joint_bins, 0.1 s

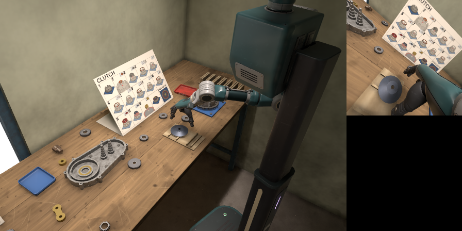R joints -1 14 -47 108 -12 -65 36, 378 48 70, 0 0 -100, 96 28 0, 96, tips 15 -9 124, 24 103 125, 6 103 125, -10 41 66, -22 39 59. Torso joints 901. Base. Camera -355 730 861, 60 -52 -61, -64 -77 2

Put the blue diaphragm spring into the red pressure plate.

128 125 126 122 126 132 129 255 128 128 128 128 128 128 128 128 128 128 128 128 128 128 128 128 128 128 128
